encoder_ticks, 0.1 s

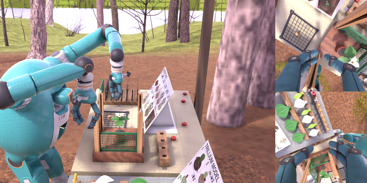R joints 123 91 -87 113 -62 98 58, 376 -304 344, 0 0 -100, -99 17 0, 40, tips 0 -29 145, 12 28 146, -12 28 147. L joints 122 66 -95 117 -66 81 21, 383 153 252, -3 5 -100, 65 -76 -6, 14, tips 0 16 145, 12 -15 147, -12 -15 146. Torso joints 472. Base. Camera 772 -1373 974, -16 90 -40, 98 19 2
3452,3089,1054,3332,1344,3162,2703,40,0,-29,145,12,28,146,-12,28,147,3441,2797,969,3377,1301,2973,2290,14,0,16,145,12,-15,147,-12,-15,146,472,0,0,2048

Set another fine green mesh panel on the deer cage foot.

3452,3089,1054,3333,1344,3163,2704,39,0,-29,145,12,27,146,-12,28,147,3454,2930,930,3443,1300,2980,2364,14,0,15,145,12,-15,147,-12,-15,146,472,0,0,2048
